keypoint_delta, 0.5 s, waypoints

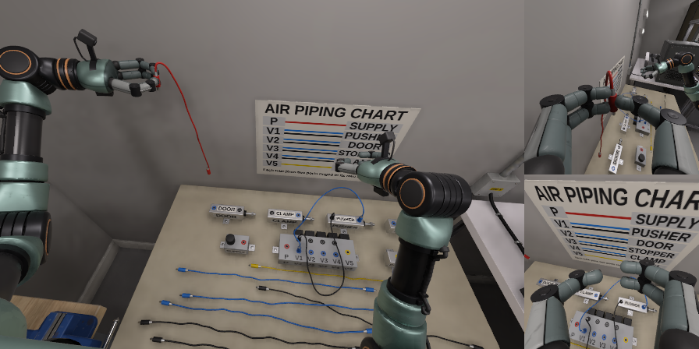R 229 404 405, -14 52 84, 99 0 16, 21, tips 0 -20 129, 12 19 130, -12 18 130. L -229 240 495, 96 17 24, 24 0 -97, 4, tips 0 13 129, 12 -9 131, -12 -8 131. Base. Camera 769, 0 75 66, 100 0 0

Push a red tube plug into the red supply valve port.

R498500501496500499505500500t500500500i500500500m500500500 L498501501499499504502499495t500489493i500511494m500511494 B495489498
